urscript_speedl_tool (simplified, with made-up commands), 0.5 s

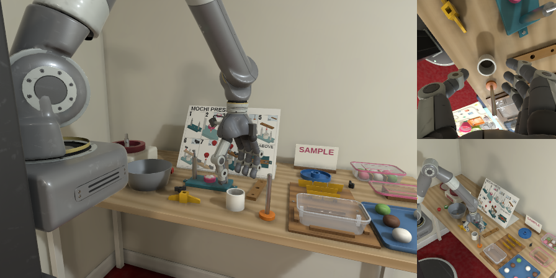R 80 245 676, 0 100 2, 74 -1 67, 75, tips 0 -50 176, 30 48 178, 0 48 178, -30 48 178. Base. Camera 355, 0 21 98, 100 -1 0

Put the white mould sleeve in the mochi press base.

speedl(in_tool([-0.011, 0.001, 0.008, 0.02, 0.00, 0.02]), a=5)
rq_move(127)
set_thumb([0.000, 0.000, 0.000])
set_index([0.000, 0.000, 0.000])
set_middle([0.000, 0.000, 0.000])
set_ring([0.000, 0.000, 0.000])
set_base([0.000, 0.000, 0.000])
